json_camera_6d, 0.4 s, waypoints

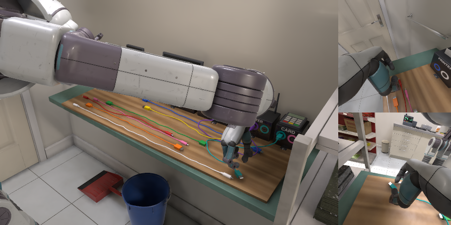R 239 176 1038, 21 94 25, -76 32 -56, 11, tips 24 36 134, 26 81 135, 9 54 92. L -403 -181 1456, 15 70 69, 83 30 -48, 11, tips 24 -36 133, 26 -81 135, 8 -54 93. Base. Camera 730, 0 -86 -51
{"right": {"position": [0.239, 0.176, 1.038], "rotation": [0.609, 0.074, -0.790, -0.764, 0.323, -0.559], "gripper": 0.011, "thumb": [0.024, 0.036, 0.134], "index": [0.026, 0.081, 0.135], "middle": [0.009, 0.054, 0.092]}, "left": {"position": [-0.403, -0.181, 1.456], "rotation": [0.544, -0.645, 0.537, 0.826, 0.298, -0.479], "gripper": 0.011, "thumb": [0.024, -0.036, 0.133], "index": [0.026, -0.081, 0.135], "middle": [0.008, -0.054, 0.093]}, "base": [0.000, 0.000, 0.000]}

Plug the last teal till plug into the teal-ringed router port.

{"right": {"position": [0.238, 0.207, 1.024], "rotation": [0.691, 0.034, -0.722, -0.681, 0.366, -0.634], "gripper": 0.021, "thumb": [0.024, 0.029, 0.134], "index": [0.025, 0.087, 0.135], "middle": [0.009, 0.055, 0.092]}, "left": {"position": [-0.403, -0.181, 1.456], "rotation": [0.543, -0.645, 0.538, 0.826, 0.297, -0.479], "gripper": 0.011, "thumb": [0.024, -0.036, 0.133], "index": [0.026, -0.081, 0.135], "middle": [0.008, -0.055, 0.093]}, "base": [0.000, 0.000, 0.000]}
